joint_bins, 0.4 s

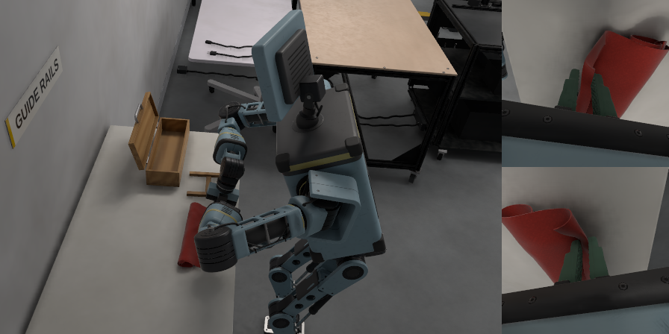R joints 87 27 -93 125 -133 80 8, 364 -20 30, 23 23 -95, -97 1 -23, 11. L joints 119 38 -127 133 -128 59 15, 365 144 31, 23 -12 -97, 97 -1 23, 18. Torso joints 437. Base. Camera 291 1263 1331, -2 -77 -63, -100 -4 8

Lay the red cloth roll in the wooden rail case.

135 129 145 130 174 135 124 128 145 131 137 128 189 125 98 127 128 128 128 128
